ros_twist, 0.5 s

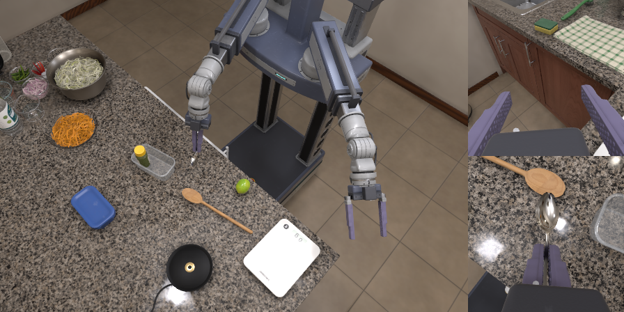R 567 58 1040, 32 20 -93, 53 -85 0, 5. L 459 658 1141, 56 66 -50, 76 -65 0, 80. Camera 962 598 2081, -38 -35 -86, -70 71 2

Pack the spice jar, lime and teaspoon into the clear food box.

right_twist: {linear: {x: 0.026, y: -0.027, z: -0.006}, angular: {x: -0.04, y: 0.05, z: 0.29}}
right_gripper: {position: 0.000}
left_twist: {linear: {x: 0.000, y: 0.000, z: 0.000}, angular: {x: 0.00, y: 0.00, z: 0.00}}
left_gripper: {position: 0.080}
